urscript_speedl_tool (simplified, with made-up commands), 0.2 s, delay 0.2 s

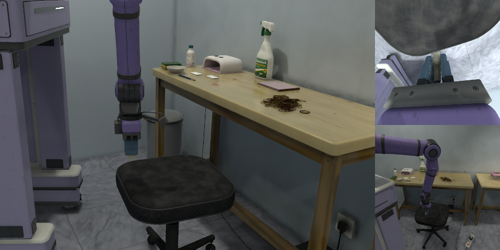R -157 449 1064, 1 100 0, 21 -1 -98, 16. Camera 952, 1 32 95, 100 -4 0

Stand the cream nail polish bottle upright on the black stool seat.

speedl(in_tool([0.002, -0.002, 0.088, 0.00, 0.00, 0.00]), a=5)
rq_move(228)
